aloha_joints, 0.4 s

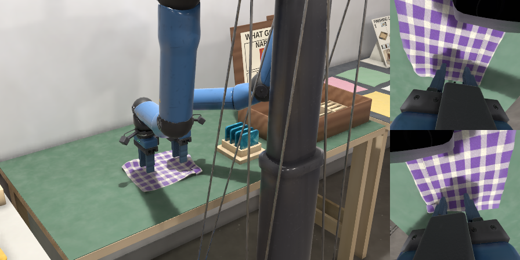R joints -32 10 71 0 -81 -54, 423 -2 844, 0 0 -100, 100 -7 0, 42. L joints -13 2 80 0 -82 -81, 433 133 844, 0 0 -100, -100 7 0, 42. Torso joints 843. Base. Camera -880 863 1678, 74 -53 -42, -59 -81 -1
[-0.231, 0.040, 1.397, -0.002, -1.432, -1.409, 0.45, -0.558, 0.168, 1.238, -0.002, -1.407, -0.938, 0.45, 0.843, 0.000, 0.000, 0.000]

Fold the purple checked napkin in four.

[-0.231, 0.047, 1.363, -0.002, -1.405, -1.409, 0.45, -0.559, 0.175, 1.202, -0.002, -1.378, -0.939, 0.45, 0.843, 0.000, 0.000, 0.000]
